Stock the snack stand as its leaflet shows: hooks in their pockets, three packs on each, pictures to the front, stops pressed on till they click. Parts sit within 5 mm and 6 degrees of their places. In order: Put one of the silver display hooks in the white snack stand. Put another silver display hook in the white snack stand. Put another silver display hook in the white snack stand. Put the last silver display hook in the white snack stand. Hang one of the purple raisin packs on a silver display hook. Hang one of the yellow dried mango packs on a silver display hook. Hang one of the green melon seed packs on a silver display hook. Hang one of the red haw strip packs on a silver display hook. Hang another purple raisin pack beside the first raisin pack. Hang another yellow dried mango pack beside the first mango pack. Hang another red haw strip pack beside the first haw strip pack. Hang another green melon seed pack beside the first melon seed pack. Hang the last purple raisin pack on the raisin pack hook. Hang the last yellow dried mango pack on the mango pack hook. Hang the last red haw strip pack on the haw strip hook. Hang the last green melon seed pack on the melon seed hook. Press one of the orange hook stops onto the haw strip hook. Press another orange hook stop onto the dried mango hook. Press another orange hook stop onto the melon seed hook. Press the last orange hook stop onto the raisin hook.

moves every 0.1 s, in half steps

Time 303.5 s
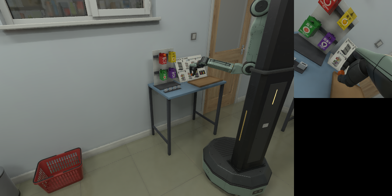C525 R610611627502589545473457586006t519539649i521573650m508554576r487551567e694581533

R450428496552488511500
R452432498552490511500
R453434495551490512500
R453436495548488510500
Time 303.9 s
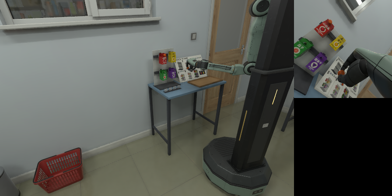C525 R599594628492565575473426561006t519539649i521573650m508554576r487551567e695581533

R456438499546488509500
R457440501544488509500
R457442501544488509500
R457442503544490509500
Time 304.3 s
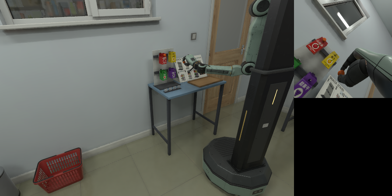C525 R589579628481536591474408531006t519539649i521573650m508554576r487551567e691581535

R456440507544490509500
R453442516543488507500
R451448527539488507500t504517495m500500499r500501500
R458462536528492505500
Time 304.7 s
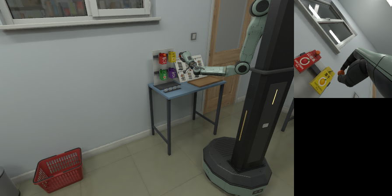C525 R579565632473504596479402498006t519539649i521573650m508554576r487551567e681580540

R468480543516496504500
R478492541
R486498533500498500500
R492500517
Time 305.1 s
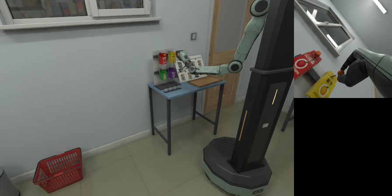C525 R573562640471497596481402491006t520539649i521573650m508554576r487552567e672579546

hold
R500500500
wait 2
R500500502
R500500506
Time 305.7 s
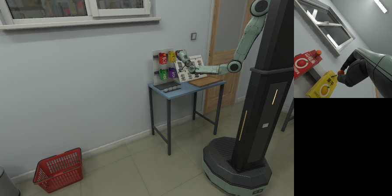C525 R573562641471497596481402491006t520539649i521573650m508554576r487552567e672579546

R498500509
R496500509
R496498509
R499498511
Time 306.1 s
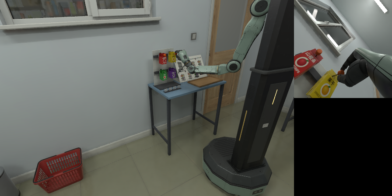C525 R572562643471497596481402491006t520539649i521573650m508554576r487552567e670578548

R499500511
R496500509t501517495
R496500509
R496500509
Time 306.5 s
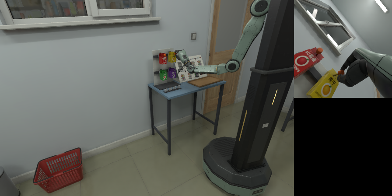C525 R571562645471497596481402491006t519539649i521573650m508554576r487552567e669578549

R496500509
R495500514
R492502517
R492502517
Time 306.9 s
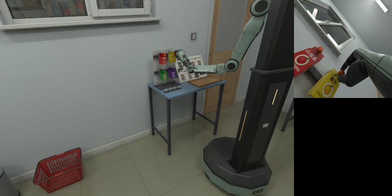C525 R570562648470497595481402491005t519539649i521573650m508554576r487552567e667577550

R496500509
hold
hold
hold
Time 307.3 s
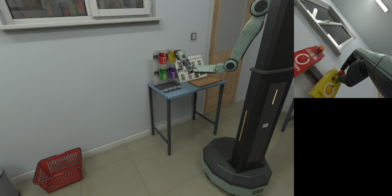C525 R570562649470497595481402491005t519539649i521573650m508554576r487552567e667577551

hold
hold
R499500502t504519494i503481494
R497500505t504525491i504476491
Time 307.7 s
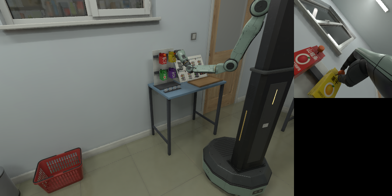C525 R570562649470497595481402491005t519539649i521573650m508554576r487552567e667577551

Rt505526491i505475491
R499500504i504475490
hold
Ri503474490
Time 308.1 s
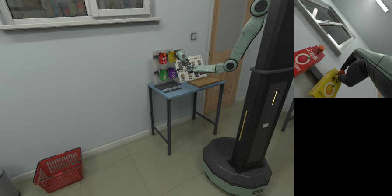C525 R569562649470497595481402491004t520540649i521573650m508554575r487552567e666577551

Ri505475490
hold
hold
R498500507491502496500
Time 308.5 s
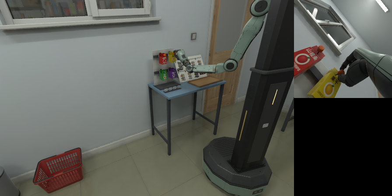C525 R570561649471497596481402491004t519540649i525573650m508554575r487552567e666577551

R498498507483502492500
R500500506490494494500
R500504508502484501500
R502506508510486506500t507526491
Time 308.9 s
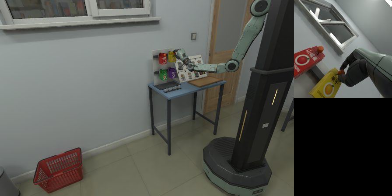C525 R570561649466502594479402495004t518540648i525572650m508554575r487552567e669578550

R500508508515494509500
R495506505517504508500
R493506504514512507500
R491504504505518503500
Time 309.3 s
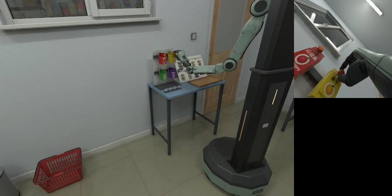C525 R570562649468490594484403484004t520540649i525573650m508554575r487552567e665576553

R493500506496520499500
R495498505486514495500
R495498505482506492500
R498500507481496490500
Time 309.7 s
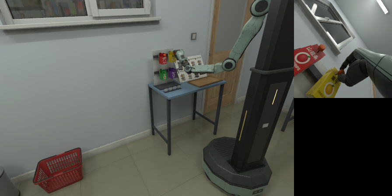C525 R569561649477497597481402493004t520540649i525573650m508554575r487552567e664576552

R502500508486490493500t507526490
R502504508500490500500
R500508506510492506500
R497508505507496504500
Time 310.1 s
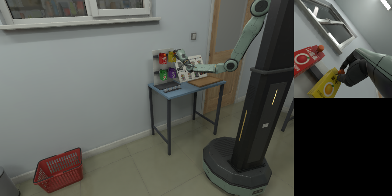C525 R570561649471498596481402492004t521540649i525573650m508554575r487552567e666577551

hold
hold
hold
R500502502
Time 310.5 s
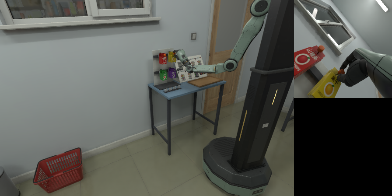C525 R569561649470497595481402491004t521540649i525573650m508554575r487552567e666577551

R502502500
hold
Rt507526491
hold
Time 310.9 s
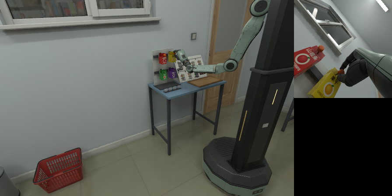C525 R570562649470497595481402491004t522540649i525573650m508554575r487552567e667577551

hold
R499500502500500500500t503514496i500487496
Rt499500500i500500501
Ri500501500
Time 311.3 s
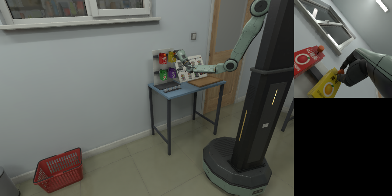C525 R570562649470497595481402491005t522539649i524574651m508554575r487552567e667577551

R501502498t500499500
R507502480i500500499
R514500457t500499499i500501499
R516500434496490499500t500496499i500504499m500500501r500500501
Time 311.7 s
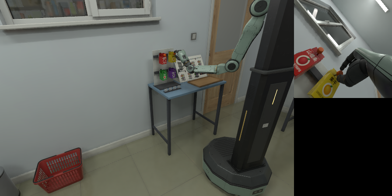C525 R571562644470498595481402492008t522538649i525575650m508554575r487552567e670578548

R514504420490478501500t499492500i498508500m500499506r500498505
R507506414484470500500i497507500m500498509r500497508
R501508417482466501500t498495500i496504500m500499510r500497508
R496508429484466500500m500500507r500499507
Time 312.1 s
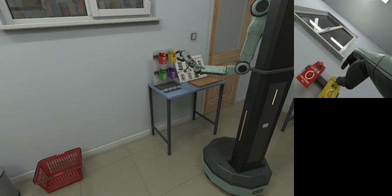C525 R572564625451508587482402499018t521530649i522583650m508552584r487549575e685581538

R494506444485470500500t499499500m500501505
R495504458487478499500r500500503
R498504469492484500500m500500502
R498502484
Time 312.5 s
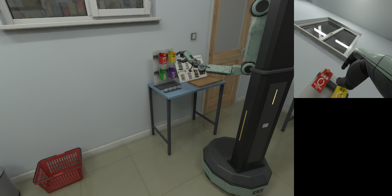C525 R570565615437517576481402505020t520529649i520583650m508552589r487548579e692581534

hold
hold
hold
hold
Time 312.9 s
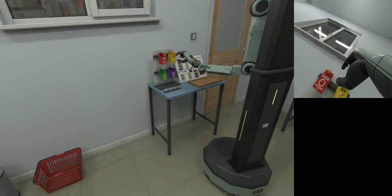C525 R570565614436517575481402505020t520529649i520583650m508552589r487548580e692581534

B500500502
B500500504
B500500508
B500500511
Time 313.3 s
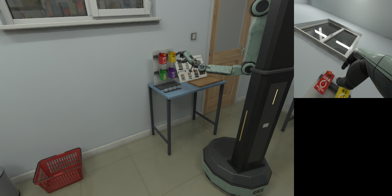C525 R569565612435517574481402505020t520529649i520583650m508552589r487548580e692581534

B500500515
B500500518
B500500521
B500500523
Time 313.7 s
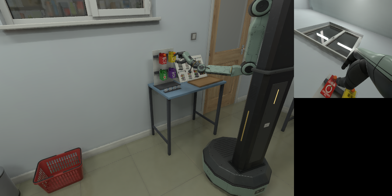C525 R563565605431517570481402504020t520529649i520583650m508552589r487548580e691581534

R500500498 B500500526
B500500529
B500500533
B500500535
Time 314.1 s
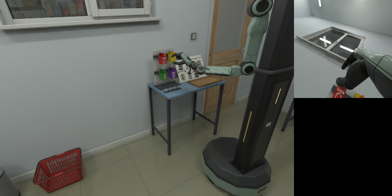C525 R555565591424517563480402502020t520529649i520583650m508552589r487548580e690581533

B500500538
B500500540
B500500543
B500500546
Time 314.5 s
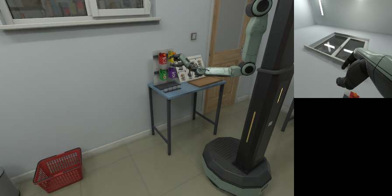C525 R547565573417517553480402499020t520529649i520583650m508552589r487548580e687581533

B500500548
B500500550
R500500498500498500500 B500500552
B500500555
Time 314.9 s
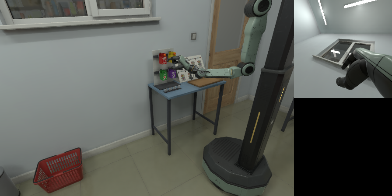C525 R539565548409517538480402496020t520529649i520583650m508552589r487548580e685581531

B500500557
B500500559
B500500560
B500500561
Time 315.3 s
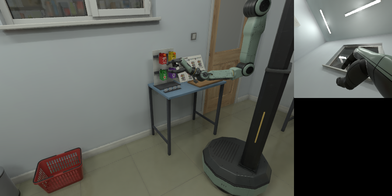C525 R536565519404517521482402493020t520529649i520583650m508552589r487548580e682581529

B500500563
B500500565
B500500566
B500500567
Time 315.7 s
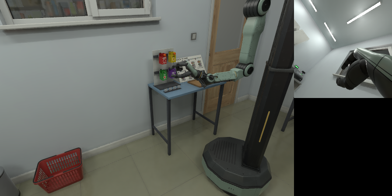C525 R538565487401517501483402489020t520529649i520583650m508552589r487548580e680581526

B500500568
B500500569
B500500570
B500500570
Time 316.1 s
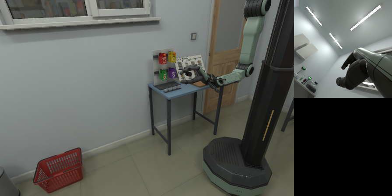C525 R548565454404517480486402486020t520529649i520583650m508552589r487548580e678581523

B500500570
B500500571
B500500572
B500500571
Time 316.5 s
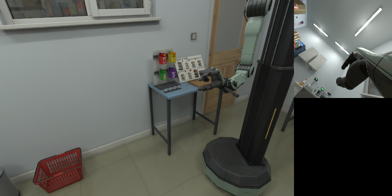C525 R565565423410517459490402483020t520529649i520583650m508552589r487548580e676581519

B500500570
B500500570
B500500570
B500500570
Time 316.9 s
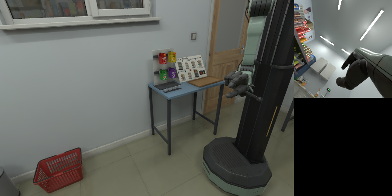C525 R588565397421517440494402481020t520529649i520583650m508552589r487548580e676581515

B500500569
B500500568
B500500566
B500500565
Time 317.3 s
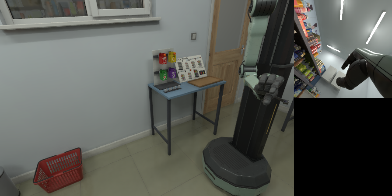C525 R616565377436517425498402480020t520529649i520583650m508552589r487548580e676581511

B500500565
B500500564
B500500561
B500500559
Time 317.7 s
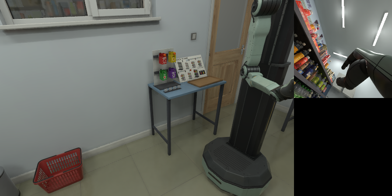C525 R644565365451517414502402480020t520529649i520583650m508552589r487548580e678581507

B500500558
B500500556
B500500554
B500500552
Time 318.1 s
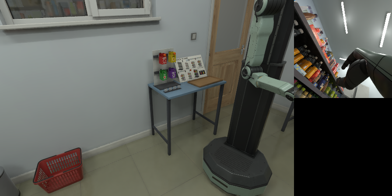C525 R671565358467517407505402481020t520529649i520583650m508552589r487548580e679581504

B500500550
B500500547
B500499545
R498500500 B500499542
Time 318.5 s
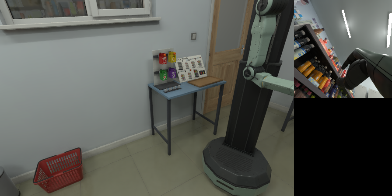C525 R694565356481517403508402482020t520529649i520583650m508552589r487548580e681581502

B500499540
B500499537
B500499534
B500499531
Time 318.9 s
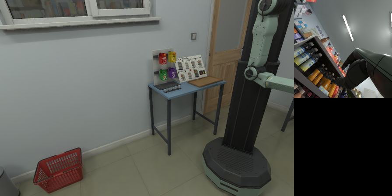C525 R712565357492517402510402483020t520529649i520583650m508552589r487548580e683581501

B500499529
B500499526
B500499523
B500499519
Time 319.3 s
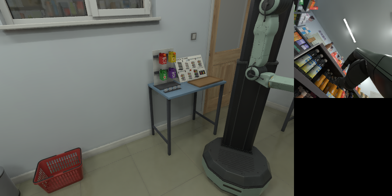C525 R724565359500517401511402484020t520529649i520583650m508552589r487548580e684581500

B500499516
R498500499 B501499513
B501499510
B500499507
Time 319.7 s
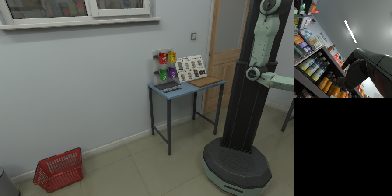C525 R729566360503517401512402484020t520529649i520583650m508552589r487548580e685581499

B500499504
R500498502
hold
hold
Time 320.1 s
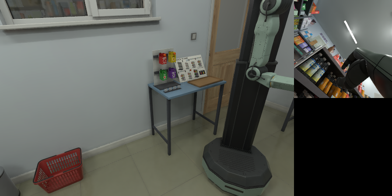C525 R730565360504517401512402484020t520529649i520583650m508552589r487548580e685581499

B500500500
B502500498
B506500494
B510500490
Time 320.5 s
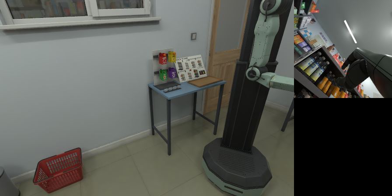C525 R727565358502516401512402484020t520529649i520583650m508552589r487548580e684581498

B514500487
B519500484
B523500480
R498500499 B527500476
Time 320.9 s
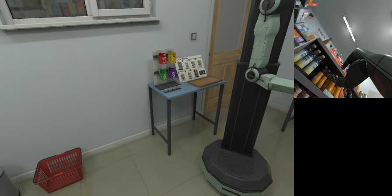C525 R712565348496517401510402483020t520529649i520583650m508552589r487548580e679581492

B531499471
B535499467
B538499464
B541499460
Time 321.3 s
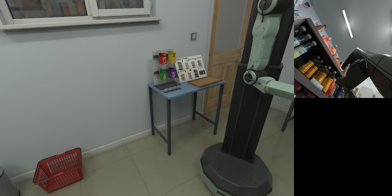C525 R684565334484517403508402482020t520529649i520583650m508552589r487548580e669581481

B544499455
R498500500 B548498451
B551498447
R496500499 B554498446
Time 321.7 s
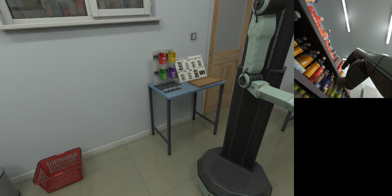C525 R644565319469517406506402481020t520529649i520583650m508552589r487548580e653581467

B556497442
B557497439
B559497438
B562497436
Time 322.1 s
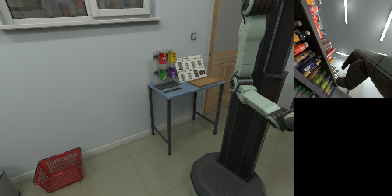C525 R594565310452517414502402480020t520529649i520583650m508552589r487548580e631581454

B563496434
B564496433
B565496434
B565496433
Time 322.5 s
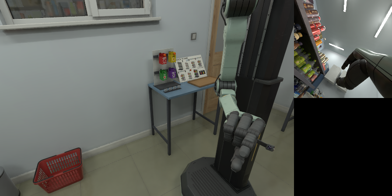C525 R537565311435517426498402480019t520529649i520583650m508552589r487548580e604581444

B565495432
B565495432
R499500502 B565496435
B564496436
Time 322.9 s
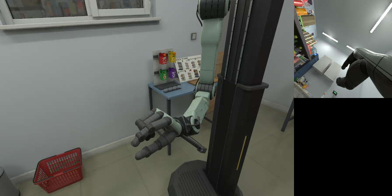C525 R481565324421517441494402481019t520529649i520583650m508552589r487548580e575581440

B563496435
B562496436
B560496438
B559496440
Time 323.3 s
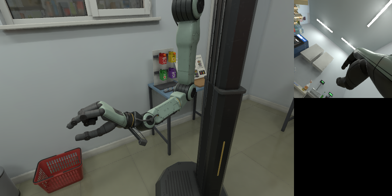C525 R432565348411517458490402483019t520529649i520583650m508552589r487548580e547581442

B557496443
B554496446
B551497449
B548497454
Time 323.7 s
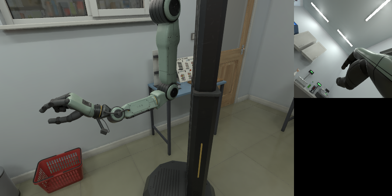C525 R394566376405517474487402485019t520529649i520583650m508552589r487548580e523581449

B546497456
B543498460
B539498464
B535498467
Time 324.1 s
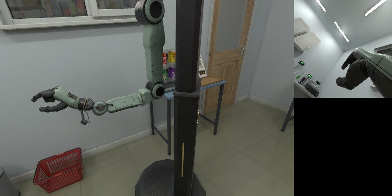C525 R368566403402517488485402487019t520529649i520583650m508552589r487548580e506581457

R503498497 B532499471
B528499477
B524499479
B520499484
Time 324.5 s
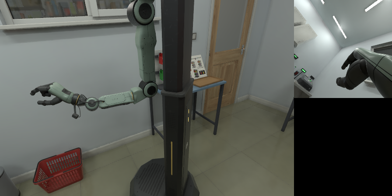C525 R354565420401517496484402488019t520529649i520583650m508552589r487548580e494581464

B516499488
B511500491
R503498497 B507500494
hold
